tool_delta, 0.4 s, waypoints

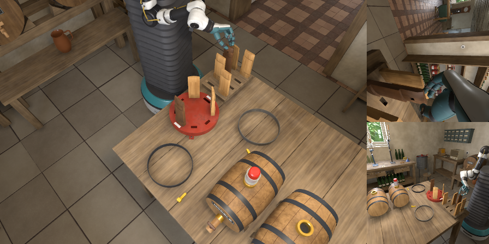R 185 928 1016, 49 70 -51, 72 0 69, 20, tips 15 29 124, 24 65 125, 6 64 125, -10 40 66, -22 39 59. Base. Camera 1909, -4 85 52, 100 5 0

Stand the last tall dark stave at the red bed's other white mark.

R512500512500500500487t500506500i500494500m500493500r500500500l500500500 B500500500
